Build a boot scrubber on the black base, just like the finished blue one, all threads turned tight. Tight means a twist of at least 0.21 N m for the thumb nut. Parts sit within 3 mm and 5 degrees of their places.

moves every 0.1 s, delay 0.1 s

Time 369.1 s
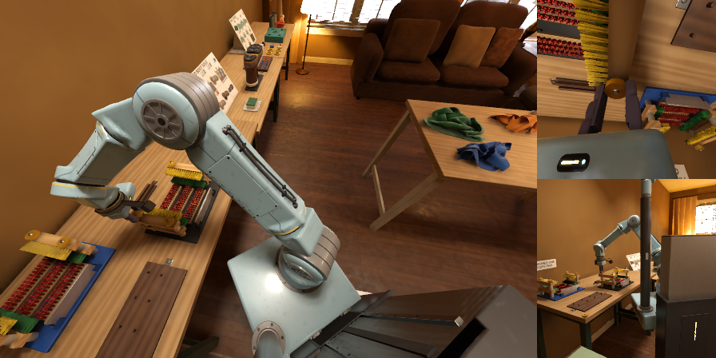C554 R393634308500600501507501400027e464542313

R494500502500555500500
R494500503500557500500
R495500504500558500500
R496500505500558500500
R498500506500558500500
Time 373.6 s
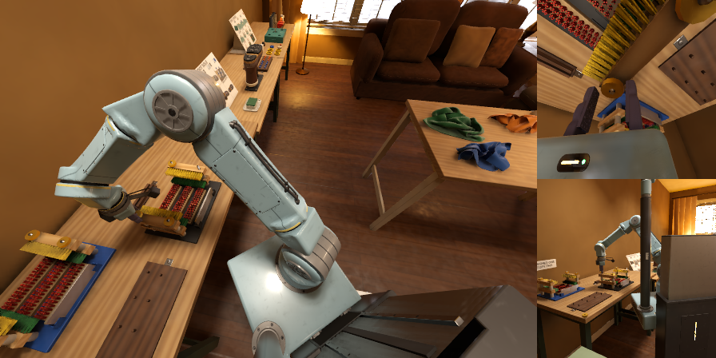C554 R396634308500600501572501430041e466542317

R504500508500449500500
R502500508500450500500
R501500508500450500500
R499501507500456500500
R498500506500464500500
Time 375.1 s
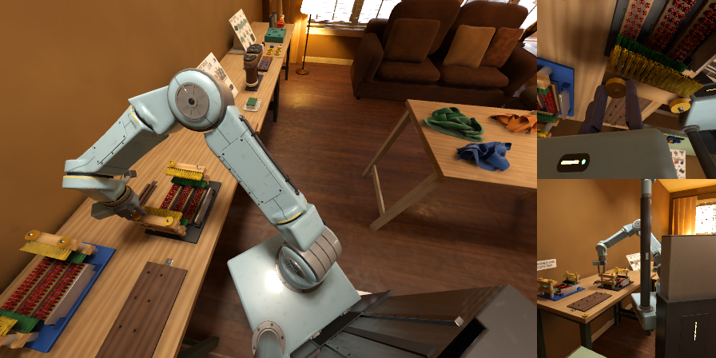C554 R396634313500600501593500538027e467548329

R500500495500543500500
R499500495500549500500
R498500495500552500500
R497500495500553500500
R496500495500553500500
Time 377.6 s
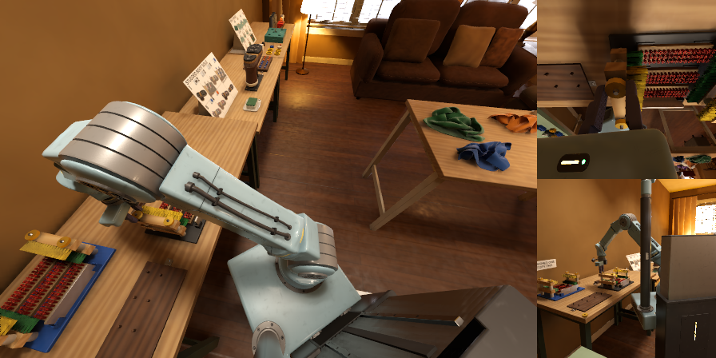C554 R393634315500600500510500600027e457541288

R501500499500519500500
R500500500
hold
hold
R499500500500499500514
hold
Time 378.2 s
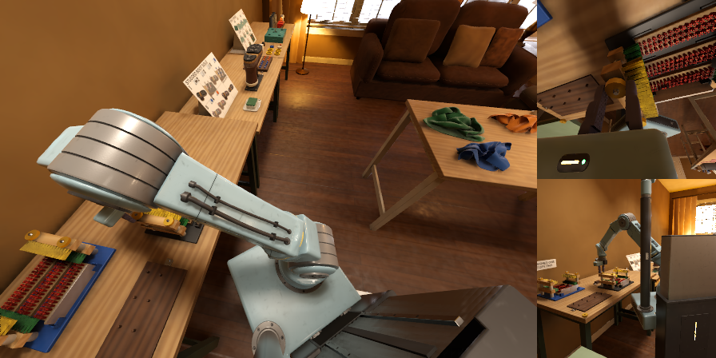C554 R394634315500600500534500594027e457540285

hold
hold
R500500500500495500500
R498499504500481500500
R496499506500465500500
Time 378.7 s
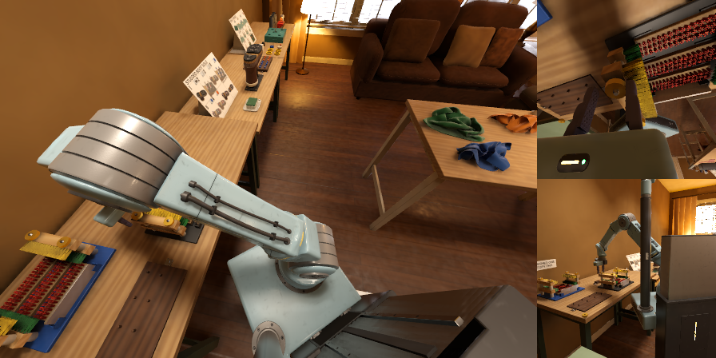C554 R394634315500600500531500595041e457540285

R493499504500452500500
R491500499500445500500
R491500496500443500500
R492500495500442500500
R494500493500442500500
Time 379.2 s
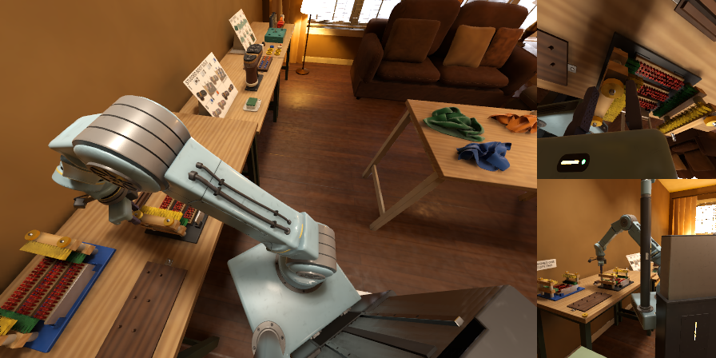C554 R390633315500600501444500583041e457541293

R495500491500442500500
R497500491500442500500
R500500491500442500500
R502500490500441500500
R503500491500442500500
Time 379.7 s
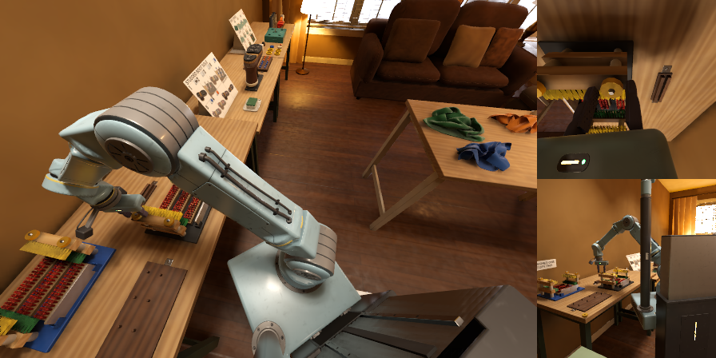C554 R388633311500600501400500498041e458542301

R506500492500443500500e506499516
R508500494500443500500
R508500496500444500500
R508500497501444500500
R509500499500444500500
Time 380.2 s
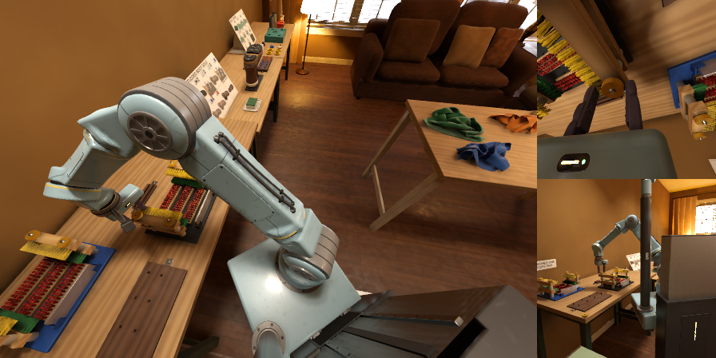C554 R391634307500600501458501409041e461542309

R510500501500446500500
R509500503500446500500
R508500504500447500500
R506500506500448500500
R505500508500448500500
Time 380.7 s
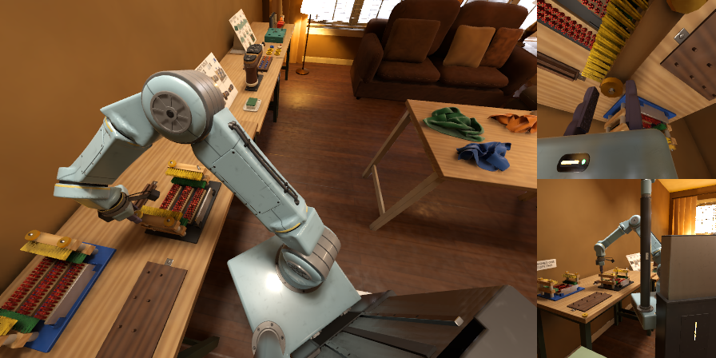C554 R396634308500600501566501425041e466542317

R503500508500450500500
R502501508500450500500
R501500508500452500500e503510520
R499500508499456500500e502511518
R497500506499465500500e500509512
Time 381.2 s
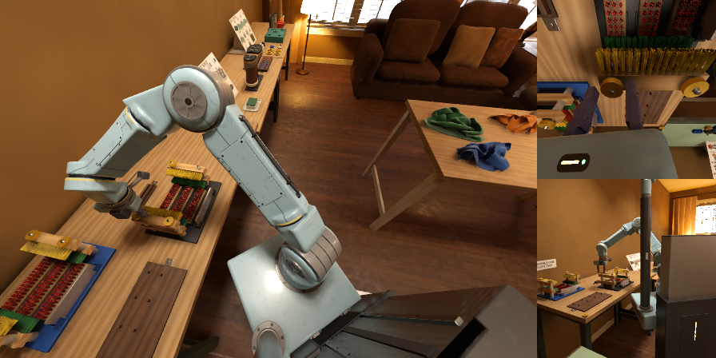C554 R398634312500600501599500512041e468545327

R496501501500482500500
R495501498500495500460
hold
hold
R499500500
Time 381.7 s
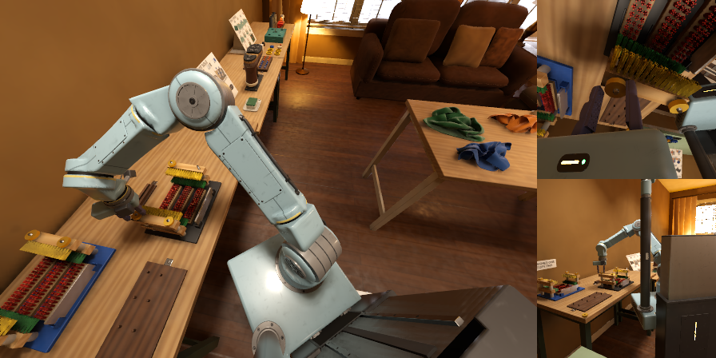C554 R396634313500600500590500543028e467548330

hold
hold
R500500499500505500500
R500500498500520500500
R500500496500534500500
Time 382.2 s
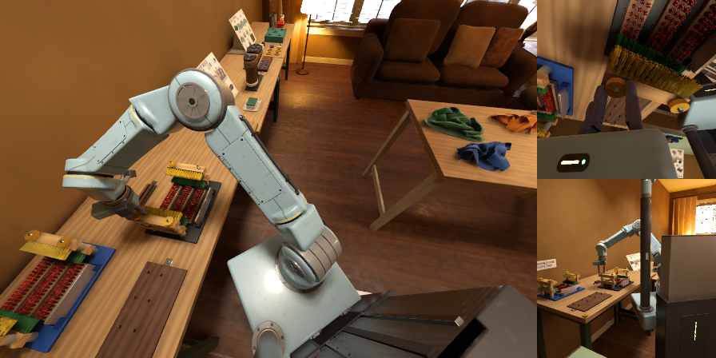C554 R396634313500600500591500540027e467548329

R500500495500543500500
R499500495500548500500
R498500495500551500500
R497500495500551500500
R496500496500551500500e495496486
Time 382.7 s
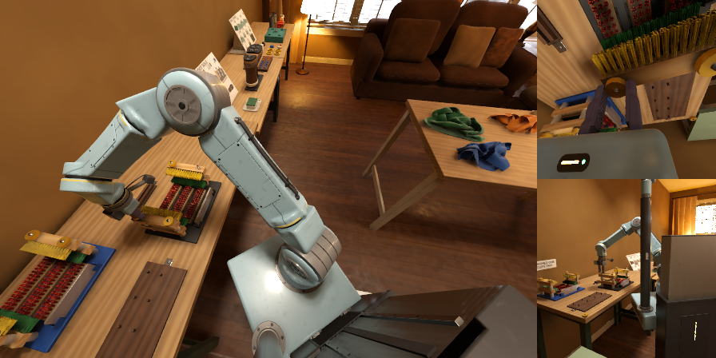C554 R396634310499600500592501461027e466544322

R495500496500553499500e494497486
R494500498500553499500e493497484
R494500499500555500500e493498483
R493500500500555500500e493499484
R493500501500555500500e493499485
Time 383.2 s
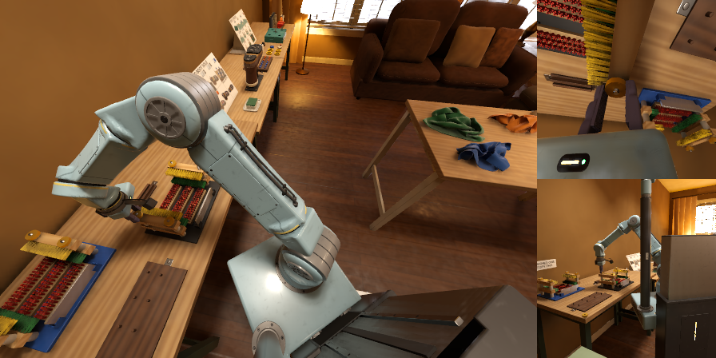C554 R393634308499600501515501401027e464542313

R494500503500556500500
R494500504500557500500
R495500505500557499500
R496500506500558500500
R498500507500559500500
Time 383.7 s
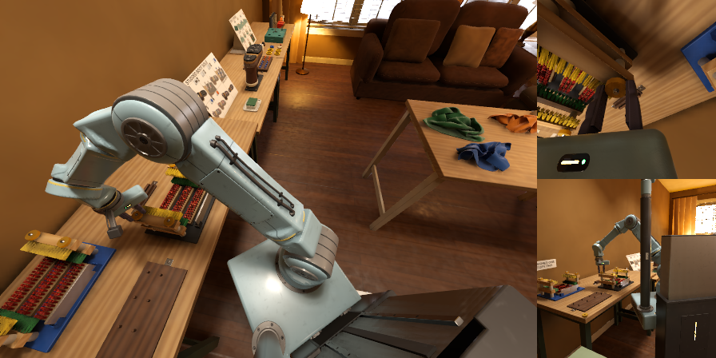C554 R390634310500600501420500439027e460541305

R499500507500558500500
R501500507500558500500
R502500506500558500500
R503500506500559500500
R504500505500558499500e499499488
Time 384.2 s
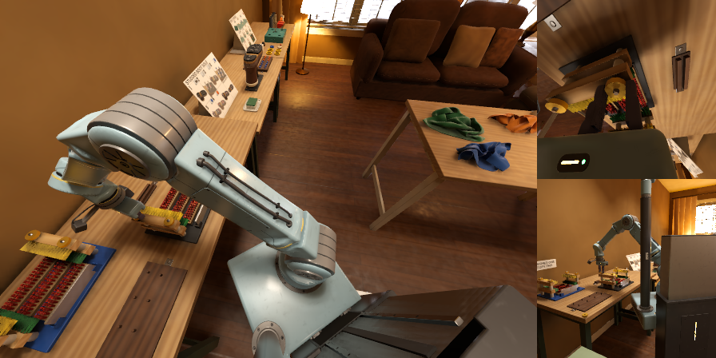C554 R390634313500600501411500546027e458541297

R505500504500558499500
R506500502500559500500
R506500501500555500500
R505500500500548500500
R504500499500536500500
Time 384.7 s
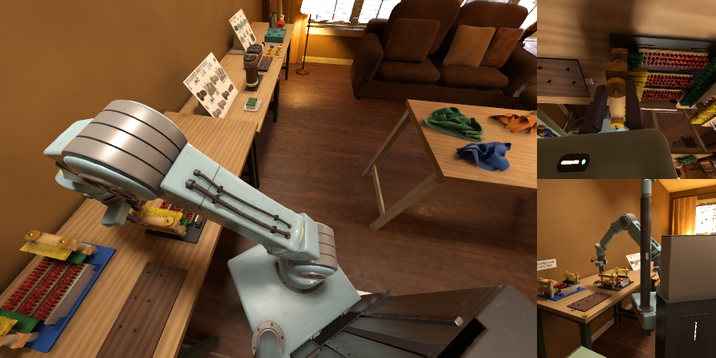C554 R393634315500600500501500600027e457541288

R502500500500519500500
R500500500
hold
R499500500500500500500
R499500500500500500514
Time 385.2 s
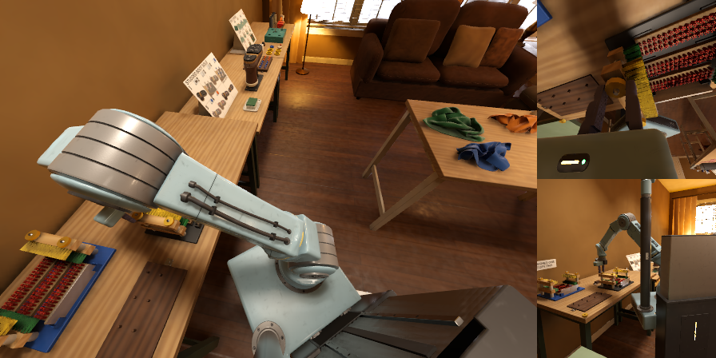C554 R394634315500600500534500594027e457541285

hold
hold
hold
R500500500500495500500
R498499504500481500500
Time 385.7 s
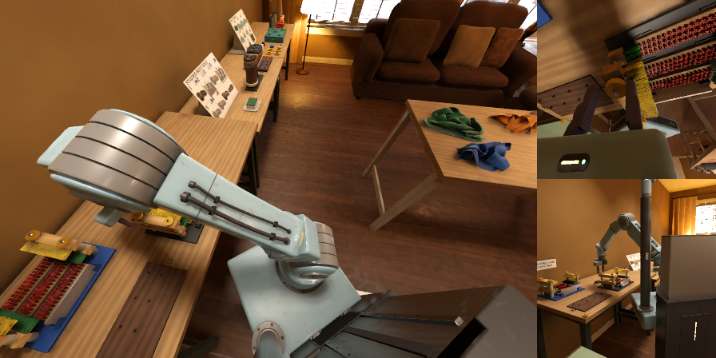C554 R394634315500600500533500595041e457541285

R496499506500465500500
R493499504500452500500
R491500499500445500500
R491500496500442500500
R492500495500442500500
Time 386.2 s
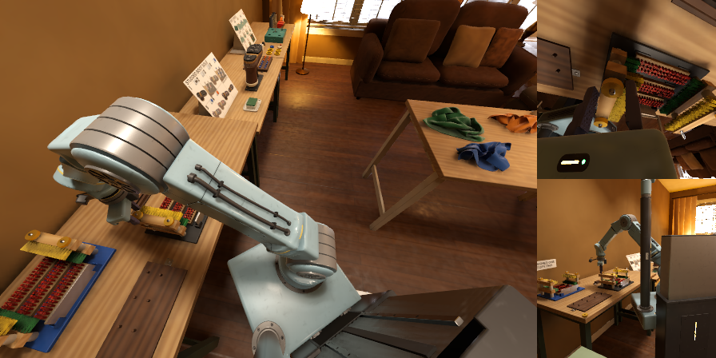C554 R390634316500600501454500589041e457541292

R494500493500443500500
R495500491500442500500
R497500491500442500500
R500500491500442500500e504501516
R502500491500443500500
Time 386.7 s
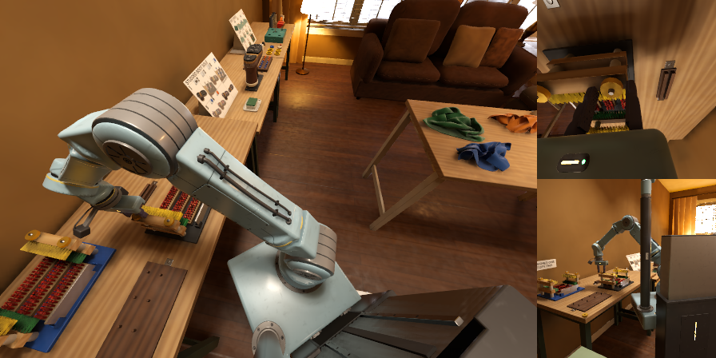C554 R388634311500600501400500498041e457542299

R504500491500442500500
R506500491500442500500
R507500494500442500500
R508500496500443500500
R509500497500444500500
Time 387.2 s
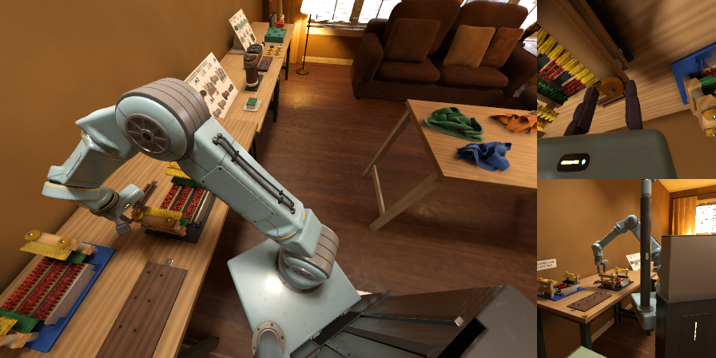C554 R391634307500600501458501409041e461542307

R509500499500444500500
R509500501500445500500
R509500503500446500500
R508500505500447500500
R506500506500448500500
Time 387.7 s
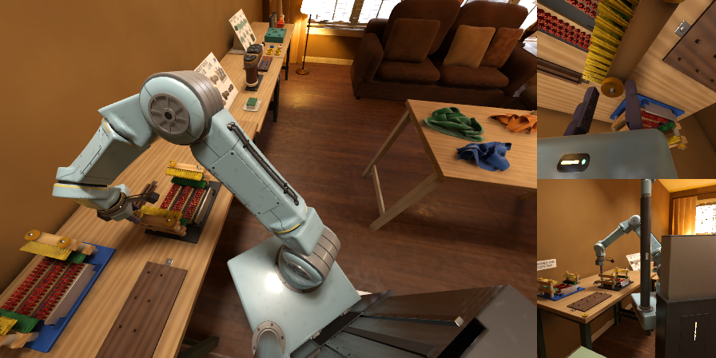C554 R395634308500600501558501419041e465542315

R505500507500449500500e507506520
R504500508500450500500
R502500509500450500500
R500500508500451500500e503510521
R499500507499457500500e502511520
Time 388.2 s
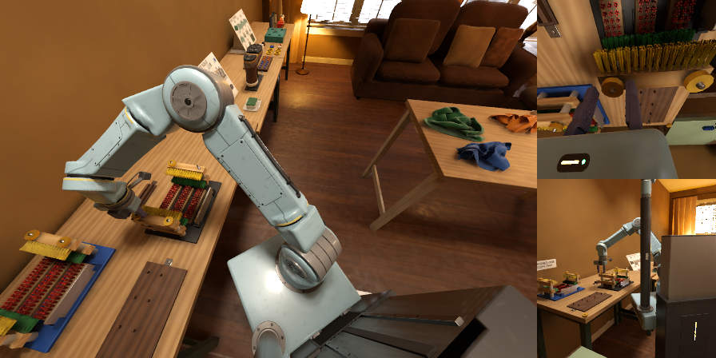C554 R397634312500600501600500503041e468545325

R498501506499465500500e500509513
R496501501500481500500e497506505
R495501498500495500460
hold
hold
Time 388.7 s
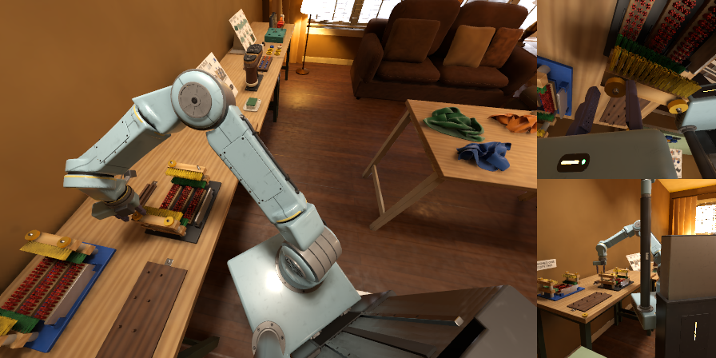C554 R396634313500600500590500543034e468549331

R499499500
hold
hold
R500499499500503500500
R500499498500514500500
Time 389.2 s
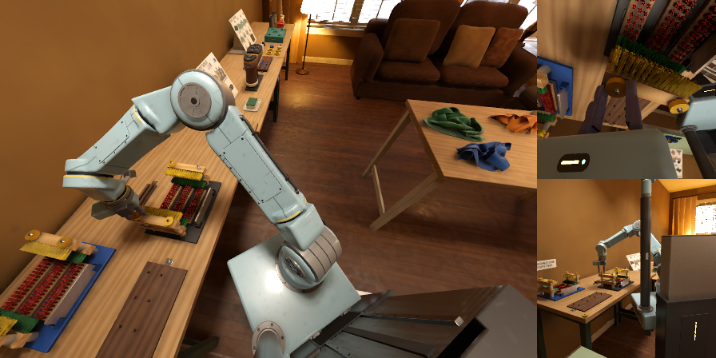C554 R396634313500600500591500542027e467549331

R500500497500527500500e499493488
R500500495500540500500e497484473
R499500494500549500500e496483468
R498500494501552500500
R497500495501552500500
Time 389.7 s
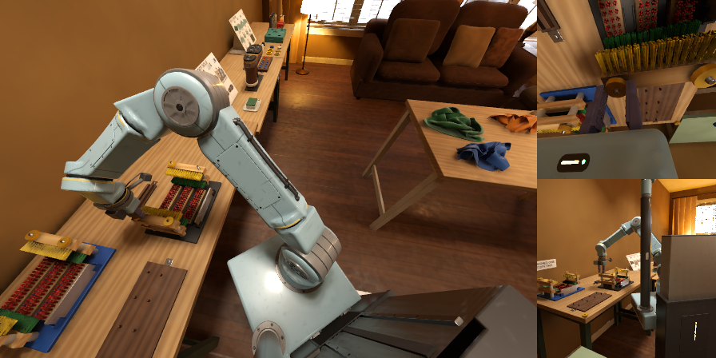C554 R396634311500600500597500476027e466544322

R496500495500552500500
R495500496500552500500
R494500497500554500500
R493500498500555500500
R493500500500554500500
